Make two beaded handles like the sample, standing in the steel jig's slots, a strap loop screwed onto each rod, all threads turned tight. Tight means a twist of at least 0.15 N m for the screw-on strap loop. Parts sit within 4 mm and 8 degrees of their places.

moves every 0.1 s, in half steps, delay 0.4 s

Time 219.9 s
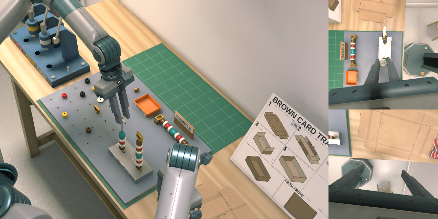C547 R525803433500600500555500416128e500762356 L484817533519597483433500426023e409733600

L496518501
L496540501
L496562501
L496570501e518534503
L498564501
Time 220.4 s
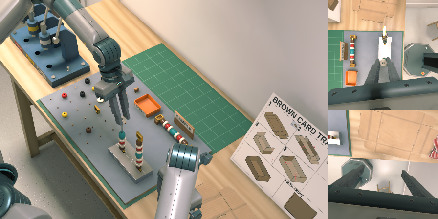C547 R525803433500600500555500416128e500762356 L484818533519597483433500426023e409733600

L496550501
L496530499
L496514501
hold
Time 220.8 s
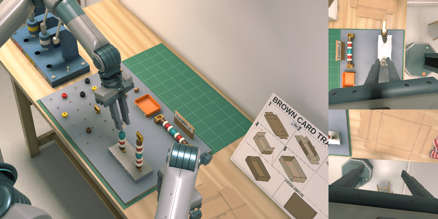C547 R525803433500600500555500416128e500762356 L484827533519597483433500426023e411738600

hold
hold
L498498499500500500514
hold
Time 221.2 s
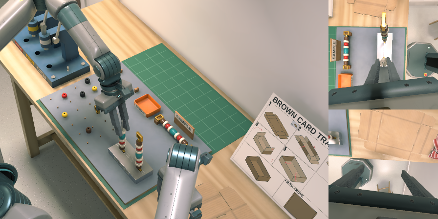C547 R525803433500600500555500416128e500762356 L484833533519597483433500426023e412740601

hold
hold
L493496504
L475490522
L453484543
